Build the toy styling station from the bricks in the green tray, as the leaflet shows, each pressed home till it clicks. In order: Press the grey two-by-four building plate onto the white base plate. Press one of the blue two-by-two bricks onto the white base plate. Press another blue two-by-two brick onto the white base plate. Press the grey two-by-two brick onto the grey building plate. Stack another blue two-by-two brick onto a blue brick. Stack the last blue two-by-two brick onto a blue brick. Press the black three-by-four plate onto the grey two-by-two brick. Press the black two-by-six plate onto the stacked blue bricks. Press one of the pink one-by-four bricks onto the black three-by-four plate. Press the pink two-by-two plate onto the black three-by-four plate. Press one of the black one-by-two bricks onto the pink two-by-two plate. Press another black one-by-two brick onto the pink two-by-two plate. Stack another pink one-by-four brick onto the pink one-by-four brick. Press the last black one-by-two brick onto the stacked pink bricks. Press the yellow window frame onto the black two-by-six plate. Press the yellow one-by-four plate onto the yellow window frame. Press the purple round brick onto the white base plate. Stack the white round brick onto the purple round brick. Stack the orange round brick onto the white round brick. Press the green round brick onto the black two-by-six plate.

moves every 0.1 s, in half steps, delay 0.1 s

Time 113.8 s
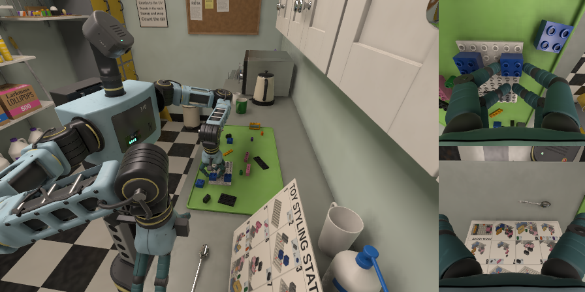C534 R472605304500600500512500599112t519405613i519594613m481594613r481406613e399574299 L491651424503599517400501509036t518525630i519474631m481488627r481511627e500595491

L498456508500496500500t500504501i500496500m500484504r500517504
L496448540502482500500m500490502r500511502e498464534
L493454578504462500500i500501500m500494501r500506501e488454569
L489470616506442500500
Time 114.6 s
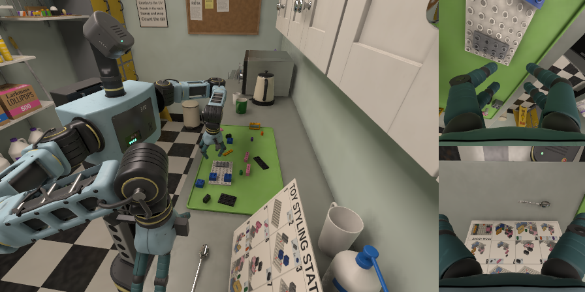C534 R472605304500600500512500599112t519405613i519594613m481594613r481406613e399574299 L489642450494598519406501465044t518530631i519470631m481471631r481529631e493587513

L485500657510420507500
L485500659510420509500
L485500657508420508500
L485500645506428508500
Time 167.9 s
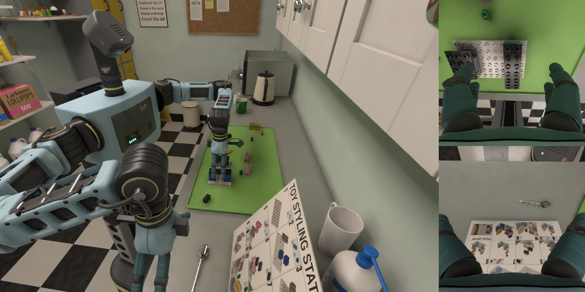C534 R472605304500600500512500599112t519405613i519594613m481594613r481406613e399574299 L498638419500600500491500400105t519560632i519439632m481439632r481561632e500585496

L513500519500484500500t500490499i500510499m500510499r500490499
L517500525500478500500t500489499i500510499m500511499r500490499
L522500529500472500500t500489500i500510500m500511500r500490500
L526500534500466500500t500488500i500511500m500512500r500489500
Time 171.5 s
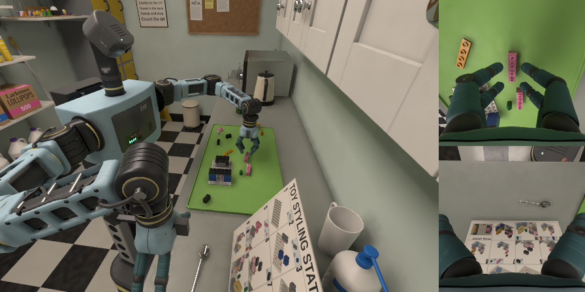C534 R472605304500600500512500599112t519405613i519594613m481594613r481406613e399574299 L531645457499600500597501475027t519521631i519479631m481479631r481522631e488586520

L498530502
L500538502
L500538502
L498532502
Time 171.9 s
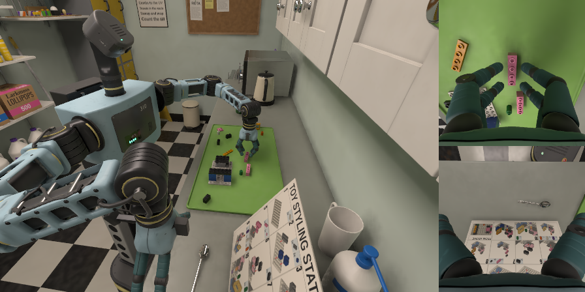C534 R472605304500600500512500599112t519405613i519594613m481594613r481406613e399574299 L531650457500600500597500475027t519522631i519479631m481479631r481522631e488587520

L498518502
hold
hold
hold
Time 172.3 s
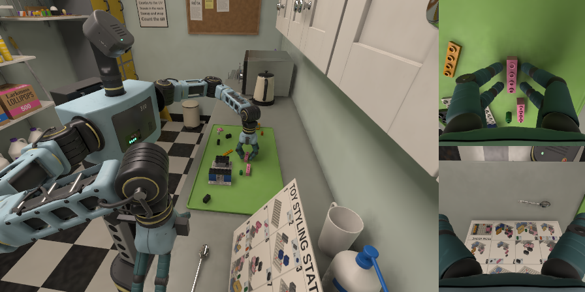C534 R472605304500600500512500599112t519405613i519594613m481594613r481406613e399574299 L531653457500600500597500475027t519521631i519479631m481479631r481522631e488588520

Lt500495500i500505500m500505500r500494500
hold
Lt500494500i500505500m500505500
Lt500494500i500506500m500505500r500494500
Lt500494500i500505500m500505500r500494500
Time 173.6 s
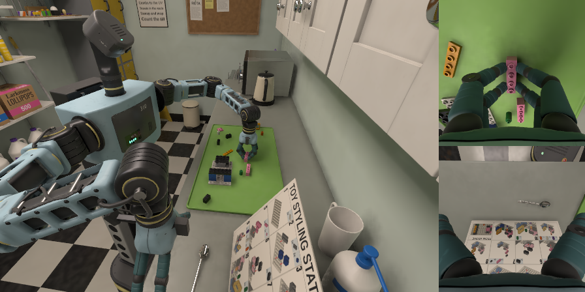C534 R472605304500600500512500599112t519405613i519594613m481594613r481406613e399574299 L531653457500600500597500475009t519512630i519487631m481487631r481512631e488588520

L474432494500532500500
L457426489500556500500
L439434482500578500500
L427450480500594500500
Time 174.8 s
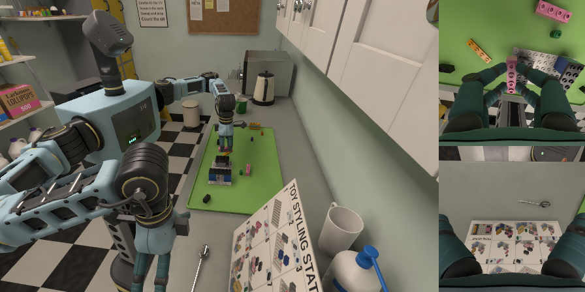C534 R472605304500600500512500599112t519405613i519594613m481594613r481406613e399574299 L504637449500600500503500400009t519512630i519487631m481486631r481512631e485583524

hold
L496508502
hold
L498500502
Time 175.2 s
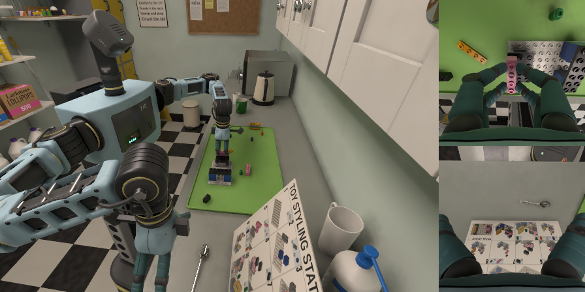C534 R472605304500600500512500599112t519405613i519594613m481594613r481406613e399574299 L501641448499600500490500400009t519512630i519487631m481486631r481512631e485584523

hold
hold
L502504500502500500500
L502508498504500500500
L502510498
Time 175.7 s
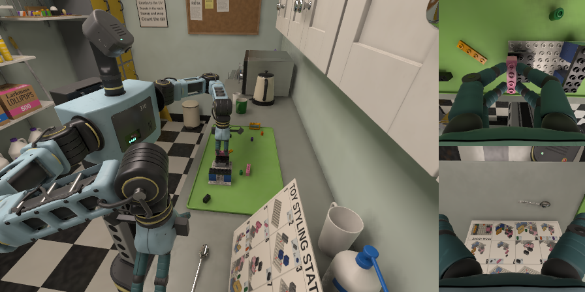C534 R472605304500600500512500599112t519405613i519594613m481594613r481406613e399574299 L501641448499600500491500400009t519512630i519487631m481486631r481512631e485584523

L500508500
L498506502502500498500
L494506502t500480490m500531481
L494506502
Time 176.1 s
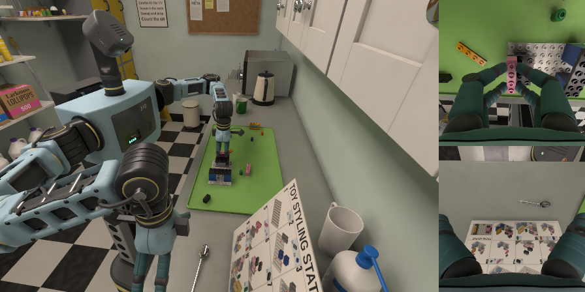C534 R472605304500600500512500599112t519405613i519594613m481594613r481406613e399574299 L502643448500600502490502400009t519512630i519487631m481486631r481512631e486585522

L496506502
L498508502
L498510502
hold
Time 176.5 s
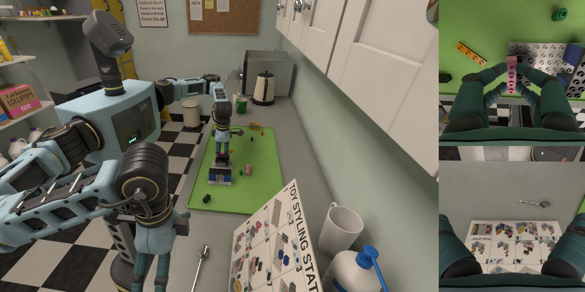C534 R472605304500600500512500599112t519405613i519594613m481594613r481406613e399574299 L501643448500600503490503400009t519512630i519487631m481487631r481512631e486585522

hold
hold
hold
L498508502
L498510502
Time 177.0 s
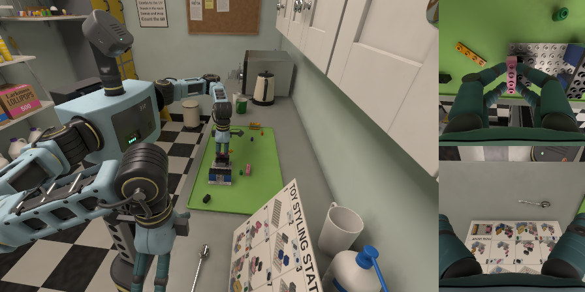C534 R472605304500600500512500599112t519405613i519594613m481594613r481406613e399574299 L501644448500600503490503400009t519512630i519487631m481487631r481512631e486585522

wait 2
L498504502t500485493i500525486m500524487r500477487
L498500502t500495498i500509497m500509497r500492497
Lt500501500i500499500m500499500r500501500
L498498502t500503500i500497500m500497500r500503500
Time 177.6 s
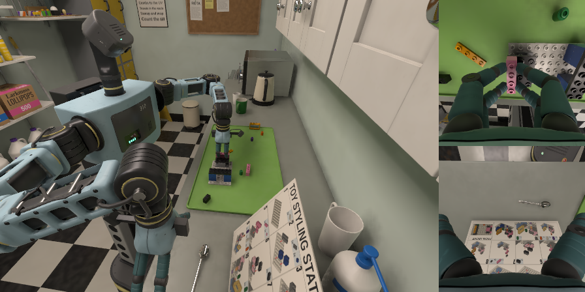C534 R472605304500600500512500599112t519405613i519594613m481594613r481406613e399574299 L502644448500600503490503400011t519513630i519486631m481486631r481513631e486585522

L498498502t500505500i500495500m500495500r500505500
L498492502t500506500i500494500m500494500r500506500
L498476502i500496500m500496500r500506500
L498462502m500498500r500503500
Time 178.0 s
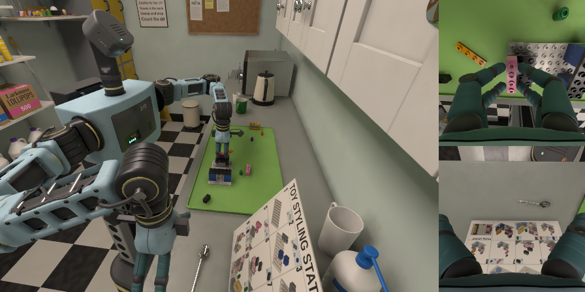C534 R472605304500600500512500599112t519405613i519594613m481594613r481406613e399574299 L501643448500600503490503400021t519518631i519481631m481481631r481518631e486585522

L498466502
hold
hold
hold
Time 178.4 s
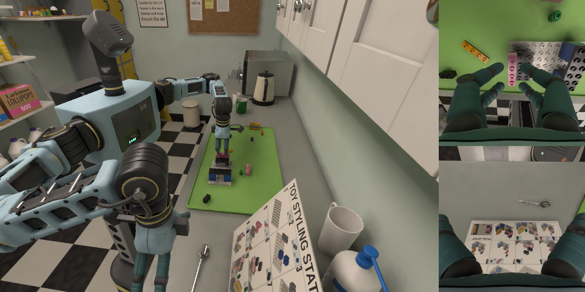C534 R472605304500600500512500599112t519405613i519594613m481594613r481406613e399574299 L501639448500600503491503400024t519520631i519480631m481480631r481520631e486584522

hold
Lt500502501i500498501m500498501r500502501
Lt500513503i500487503m500487503r500513503
Lt500530504i500470504m500470504r500530504
Lt500540500i500464500m500460500r500540500
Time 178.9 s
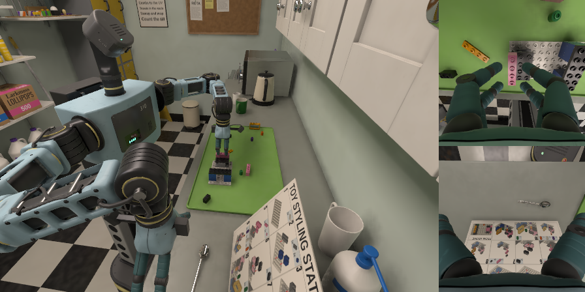C534 R472605304500600500512500599112t519405613i519594613m481594613r481406613e399574299 L501639448500600503490503400047t519532634i519470634m481469634r481530634e486584522

Li500465497m500466498r500534498
Lt500520496i500477496m500477496r500523496
Li500487497
hold
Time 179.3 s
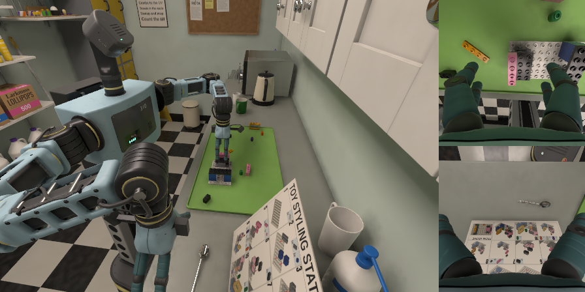C534 R472605304500600500512500599112t519405613i519594613m481594613r481406613e399574299 L501639448500600503490503400112t519565631i519436632m481436632r481564632e486584522

hold
L499498510500488502500t500488500i500511500m500511500r500489500
L499498520500476502500
L500500538500454502500t500489500i500511500r500489500
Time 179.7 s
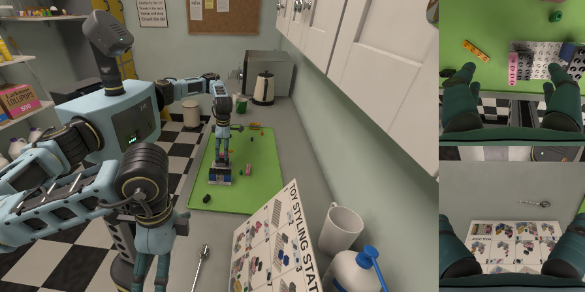C534 R472605304500600500512500599112t519405613i519594613m481594613r481406613e399574299 L501638449499600503494503400105t519560632i519439632m481439632r481561632e486584522

L501500554498436502500t500490499i500510499m500509499r500490499
L502500568498416504500t500489498i500510499m500510499r500490499
L501498578498404504500t500489494i500510497m500510499r500490497
L501500582498398504500t500486486i500511489m500511492r500489490
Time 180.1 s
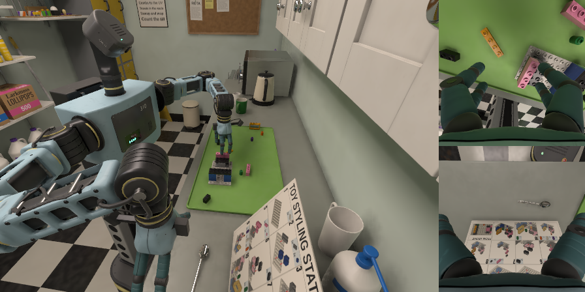C534 R472605304500600500512500599112t519405613i519594613m481594613r481406613e399574299 L502638459497600500539501408075t519544629i519454631m481452631r481547631e476583531

L501500584498396504500t500484483i500515484m500513486r500485484
L499500586498396504500t500487485i500515483m500516482r500485483
L499498586498396504500t500495494i500512487m500513485r500488487
L499498586496396502500t500497497i500505494m500505494r500495494e414490537
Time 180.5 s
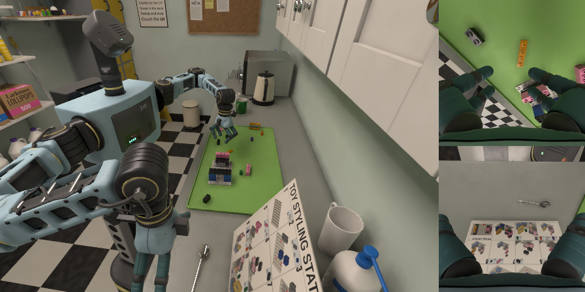C534 R472605304500600500512500599112t519405613i519594613m481594613r481406613e399574299 L502639472495600496581501441044t519528613i519468616m481467618r481532616e466581538

L501498584496396502500t500499499i500503497m500504496r500497497e412494531
L501500584496396500500t500497499i500502500m500502500r500498500e412496525
L499500584496396500500t500500499i500501499m500502498r500499499e417494517
L499500584496396498500t500498499i500503499m500503499r500497499e419492511
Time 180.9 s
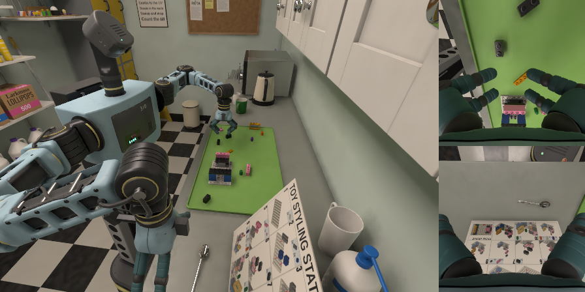C534 R472605304500600500512500599112t519405613i519594613m481594613r481406613e399574299 L503639486499600491600501498037t519526611i519473612m481472613r481527612e450579544

L499500584496396498500t500501500i500500499m500501499r500500499e421490507
L499500584498396498500m500500499e430494504
L499498584498396498500i500499500
L499498584498396496500
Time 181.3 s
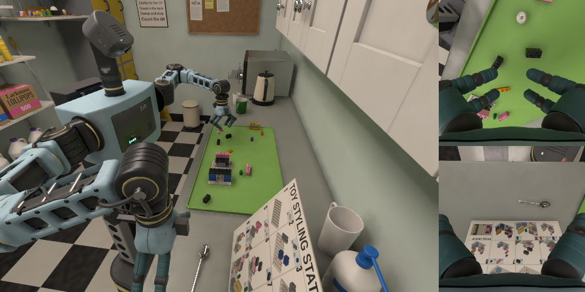C534 R472605304500600500512500599112t519405613i519594613m481594613r481406613e399574299 L503639500506599490583501556037t519527611i519474611m481473612r481527611e436578546

L499500584498396496500
L499500584498396496500e452496495
L499502582500396496500e460500496
L499510582500396494500e470500494
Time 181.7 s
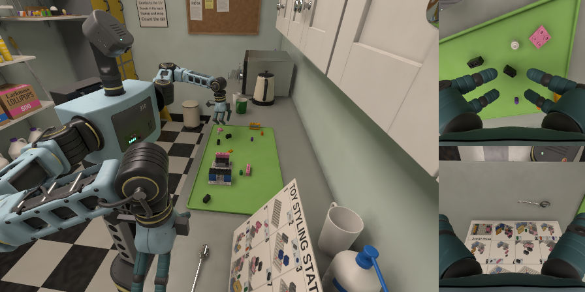C534 R472605304500600500512500599112t519405613i519594613m481594613r481406613e399574299 L503639517513599495527501596038t519527611i519473611m481473611r481527611e424577545

L499520580502398494500e480496495
L500536572502408496500e492494498
L500548560502424496500e502500500
L500552542502448498500
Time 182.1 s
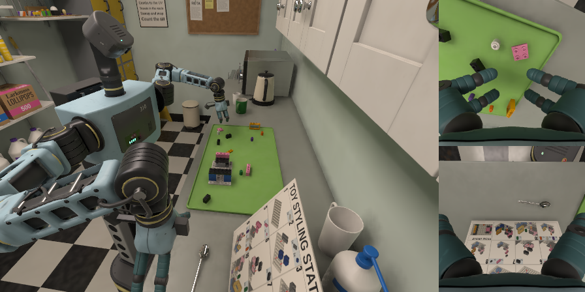C534 R472605304500600500512500599112t519405613i519594613m481594613r481406613e399574299 L504643528516599503478500597038t519527611i519473611m481473611r481527611e422576544

L499548524502470498500
L497534510
hold
L496504500500498500500
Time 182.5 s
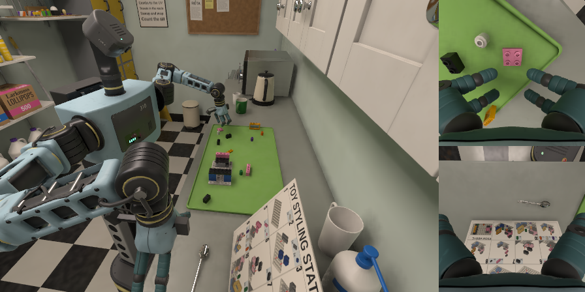C534 R472605304500600500512500599112t519405613i519594613m481594613r481406613e399574299 L504650532516599507460500592038t519527611i519473611m481473611r481527611e423576545

hold
hold
hold
L498508502
L498518502
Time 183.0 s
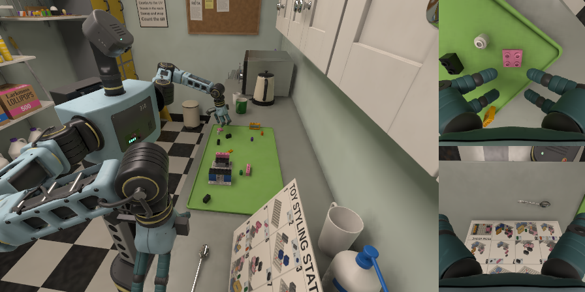C534 R472605304500600500512500599112t519405613i519594613m481594613r481406613e399574299 L504651532516599507460500591038t519527611i519473611m481473611r481527611e423576545

L498530502
L498536500
L498536500
L498530500500500498500
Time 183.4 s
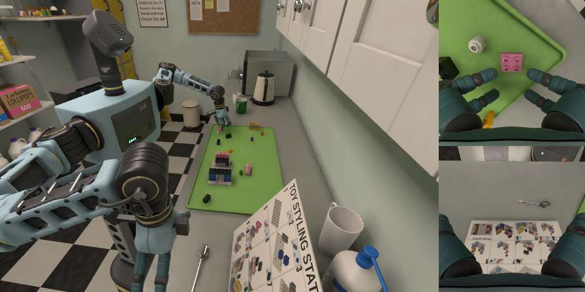C534 R472605304500600500512500599112t519405613i519594613m481594613r481406613e399574299 L504656533515599507460500591038t519527611i519473611m481473611r481527611e425576545

hold
L496508500
L496502500
hold
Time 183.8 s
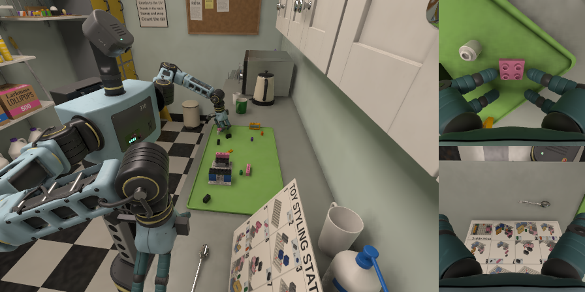C534 R472605304500600500512500599112t519405613i519594613m481594613r481406613e399574299 L504659533516598507460500591038t519527611i519473611m481473611r481527611e426576545

hold
Lt500496498i500504498m500504498r500496498
Lt500490498i500510498m500510498r500490498
Lt500490498m500510498
Lt500494499i500506499m500507499r500494499
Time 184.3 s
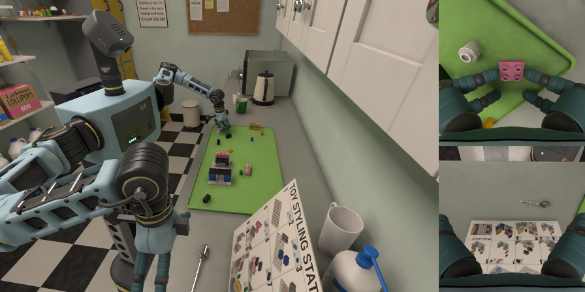C534 R472605304500600500512500599112t519405613i519594613m481594613r481406613e399574299 L504659533516598507460500591024t519520609i519479610m481480610r481520610e426576545

Lt500501499i500500499m500506499r500494499
Lt500499499i500503498m500501499r500498499
Lt500497498i500505497m500503498r500496497
Lm500502498
hold
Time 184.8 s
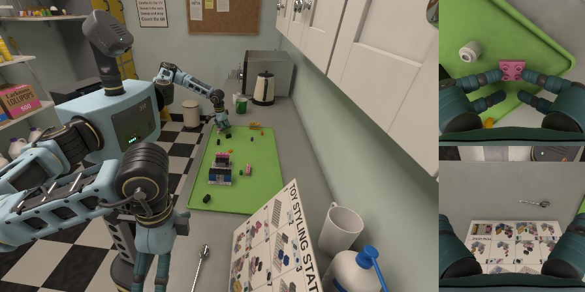C534 R472605304500600500512500599112t519405613i519594613m481594613r481406613e399574299 L504659533516598507460500591022t519519609i519481609m481484608r481516609e426576545

Lt500497499i500505498m500502499r500498499
Lt500496499m500502499
Li500506497r500498499
Lt500495498i500507497m500503498r500498499
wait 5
L500498500
L500484500e492506500
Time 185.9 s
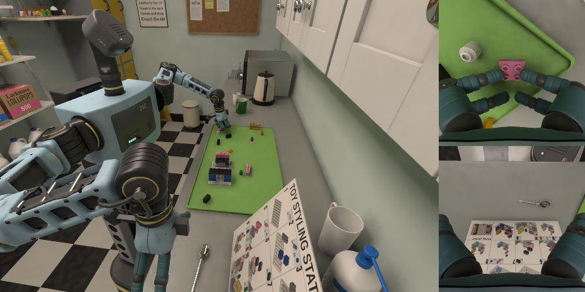C534 R472605304500600500512500599112t519405613i519594613m481594613r481406613e399574299 L504659533516598507460500591020t519518608i519482608m481489605r481512606e426576545

L498464494500504500500
L497436476500516500500
L495416450500532500500m500500501
L495412412500554500500t500495498i500508496r500499500
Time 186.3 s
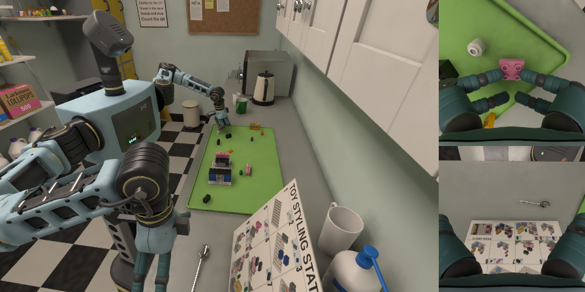C534 R472605304500600500512500599112t519405613i519594613m481594613r481406613e399574299 L504652531516598506464500593020t519517608i519481609m481489605r481512606e423576545

L495420380500574500500e510502503
L494436355500590500500i500509495e532508506
L493452343500598500500e556512507
L491466339498602500500e580514505
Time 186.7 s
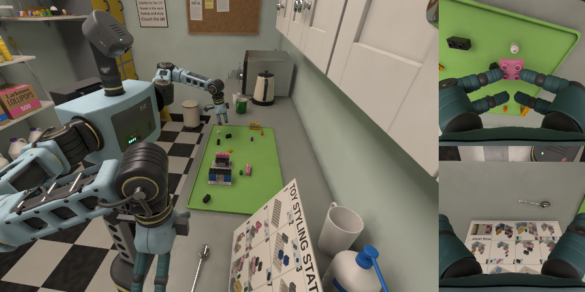C534 R472605304500600500512500599112t519405613i519594613m481594613r481406613e399574299 L503639510518598500505499600020t519517609i519481609m481489606r481511606e427577545

L492476335498604502500
L494484335498604502500
L492488333498606500500
L494494331498606500500
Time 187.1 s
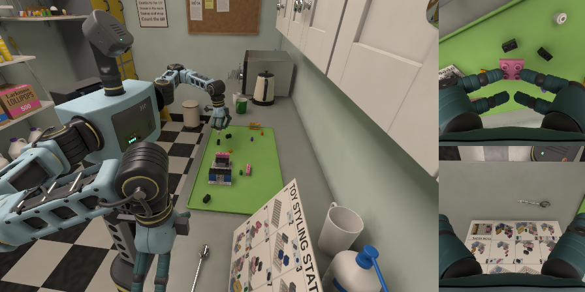C534 R472605304500600500512500599112t519405613i519594613m481594613r481406613e399574299 L502635483514599490560499580020t519517609i519481609m481489606r481511606e446579545

L492496331498606500500
L492502331498604500500
L492508335496602500500
L492528355496588500500e630522397
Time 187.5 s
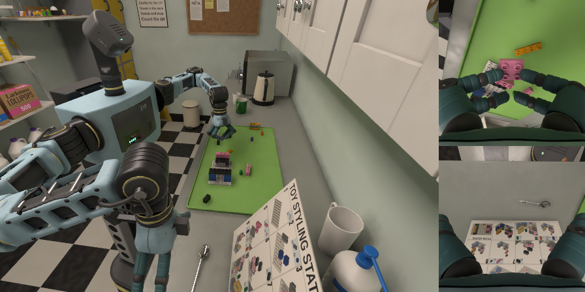C534 R472605304500600500512500599112t519405613i519594613m481594613r481406613e399574299 L501635455505599485595500531020t519517609i519481609m481489606r481511606e474582533

L493548385498570500500
L494558430498544500500
L494554468
L497538490
